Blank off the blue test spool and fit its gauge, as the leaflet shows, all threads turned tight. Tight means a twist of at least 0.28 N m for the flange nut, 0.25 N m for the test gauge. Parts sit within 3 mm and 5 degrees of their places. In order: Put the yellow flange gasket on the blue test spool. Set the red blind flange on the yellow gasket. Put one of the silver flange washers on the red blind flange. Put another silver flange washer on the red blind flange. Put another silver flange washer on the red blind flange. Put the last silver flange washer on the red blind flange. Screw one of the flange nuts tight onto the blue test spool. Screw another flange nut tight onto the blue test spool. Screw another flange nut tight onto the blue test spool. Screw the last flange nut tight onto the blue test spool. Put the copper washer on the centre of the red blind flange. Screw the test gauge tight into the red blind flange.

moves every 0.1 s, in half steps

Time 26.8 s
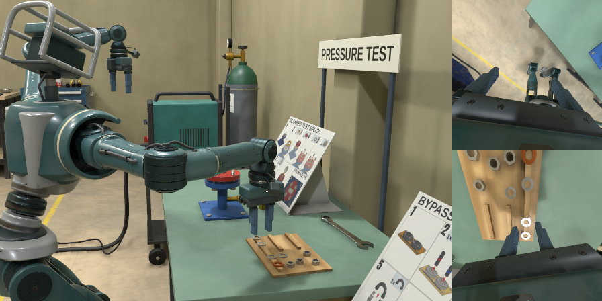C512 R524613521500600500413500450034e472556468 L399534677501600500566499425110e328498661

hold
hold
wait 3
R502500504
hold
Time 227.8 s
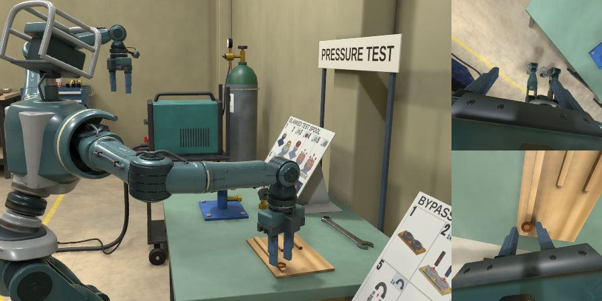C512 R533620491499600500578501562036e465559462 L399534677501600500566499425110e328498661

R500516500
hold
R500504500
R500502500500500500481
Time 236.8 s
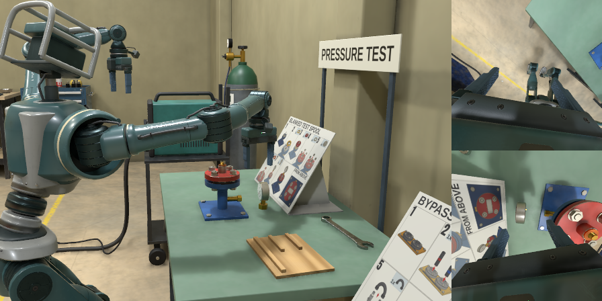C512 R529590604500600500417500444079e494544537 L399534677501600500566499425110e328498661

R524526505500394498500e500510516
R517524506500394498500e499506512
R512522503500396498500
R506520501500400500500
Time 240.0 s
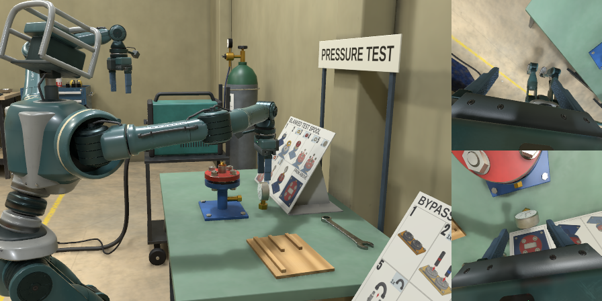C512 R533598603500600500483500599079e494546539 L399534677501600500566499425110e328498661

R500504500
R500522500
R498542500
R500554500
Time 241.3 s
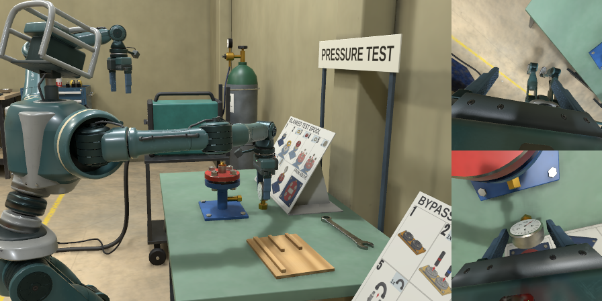C512 R533614603500600500483500598079e495553539 L399534677501600500566499425110e328498661

R500500500500500500475
hold
hold
hold
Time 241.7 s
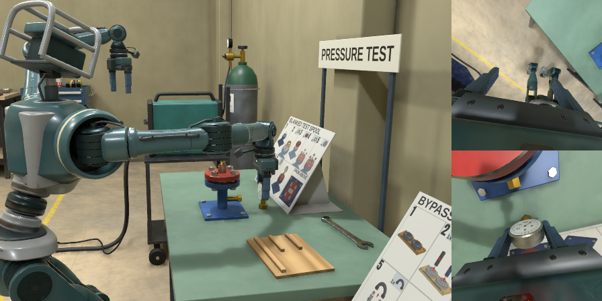C512 R533614603500600500483500598063e495553539 L399534677501600500566499425110e328498661

hold
hold
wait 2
R500478500
R498452500
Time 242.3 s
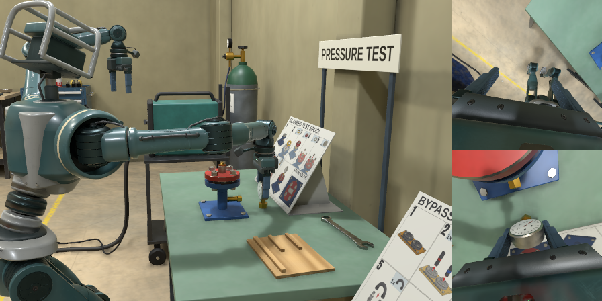C512 R533611603500600500483500598062e495553539 L400534677501600500566499425110e328498661

R488414499500498500500
R478386496500496500500
R468370494500492500500
R459372491500492500500
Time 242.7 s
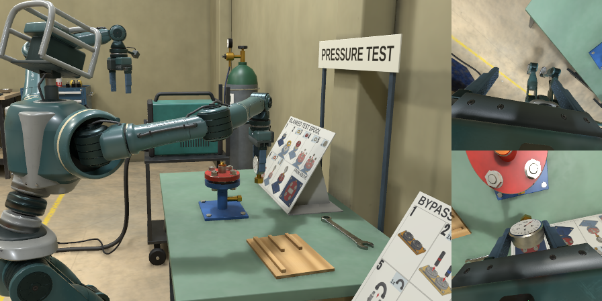C512 R528588603500600500479500598062e494543537 L399534677501600500566499425110e328498661

R439386487500492500500
R417402483500492500500
R398432478498492502500
R392460478498492502500
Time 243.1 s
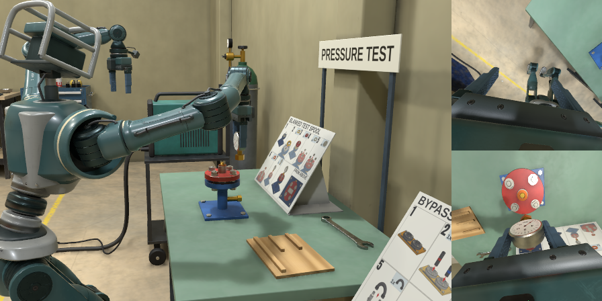C512 R510570599500600500473500596062e493534530 L399534677501600500566499425110e328498661

R410486480500492502500
R437500487500494502500
R468504494
hold
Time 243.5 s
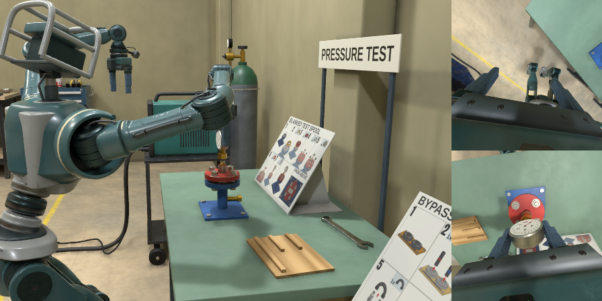C512 R499569597500600500470500595062e493533525 L399534677501600500566499425110e328498661

R498502500
hold
R500500500
hold
R502502500
R502504500
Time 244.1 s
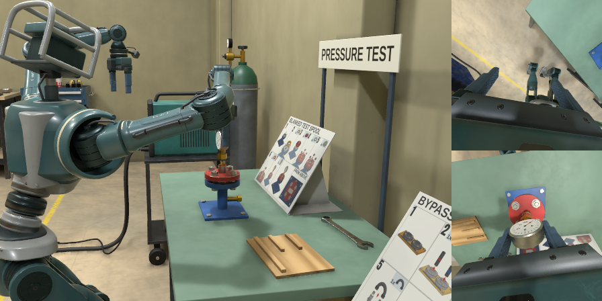C512 R499569597500600500470500595062e493534525 L399534677501600500566499425110e328498661

R502508500
R500510500e499496494
R500512500e499496494
R500508500e500502498
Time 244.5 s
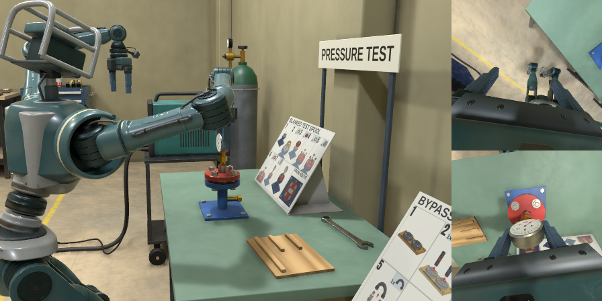C512 R499572597500600500470500595062e493533524 L399534677501600500566499425110e328498661

R500508500
hold
R498504500
R498506500
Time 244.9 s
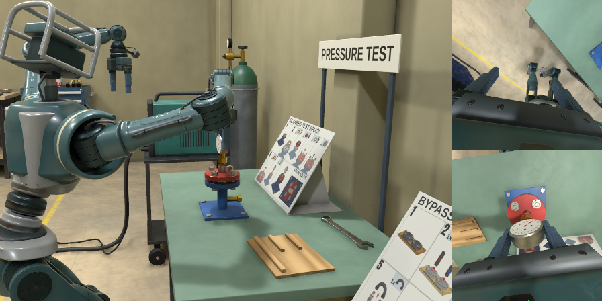C512 R499572597500600500470500595062e493534524 L399533677501600500566499425110e328498661

hold
hold
R502504500
hold
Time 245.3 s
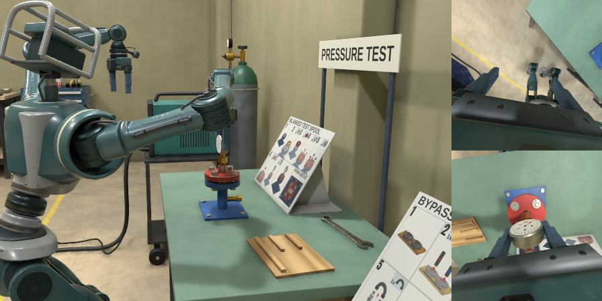C512 R499572597500600500470500595062e493534524 L399534677501600500566499425110e328498661

R502504502
R500504502
R498504502
hold
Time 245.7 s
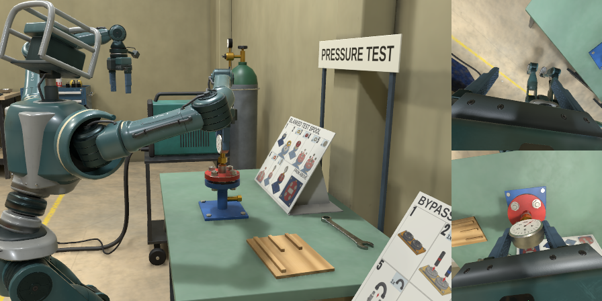C512 R499572597500600500470501595062e493534525 L399534677501600500566499425110e328498661

R496504500
hold
R498502498
R500498498
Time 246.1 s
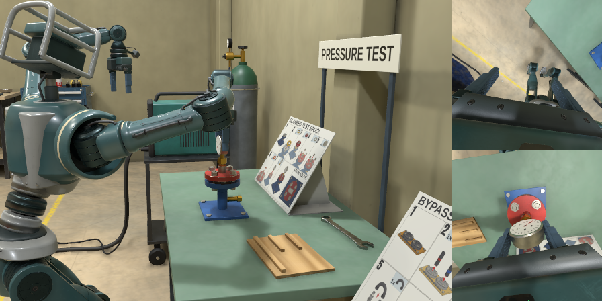C512 R499573597500600500470500595062e493534524 L399534678501600500566499425110e328498661

R502498498
R504498498
hold
R504498500
hold
R502500500
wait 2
R502500500500544500500
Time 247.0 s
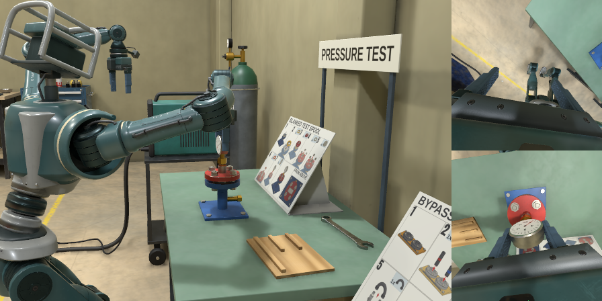C512 R499573597500600500473500596062e493534524 L399534677501600500566499425110e328498661

R502500500500588500500
R502500500500606502500
R500500500500608502500
R500500500500610502500
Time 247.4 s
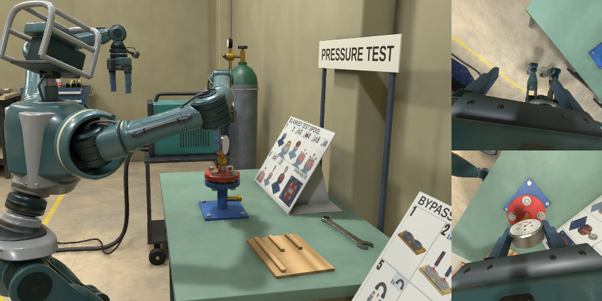C512 R499573597500600500546500589062e493533524 L399534677501600500566499425110e328498661

R500500500500608502500e496488496
R500500500502608502500
R500500500502600502500
R500500500502564502500
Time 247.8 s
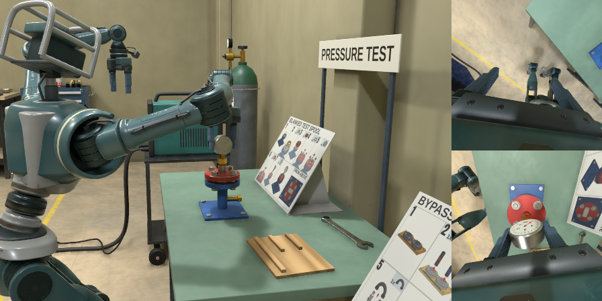C512 R499573597501600499594500535062e492531524 L399534677501600500566499425110e328498661

hold
hold
hold
R500502500502500502515
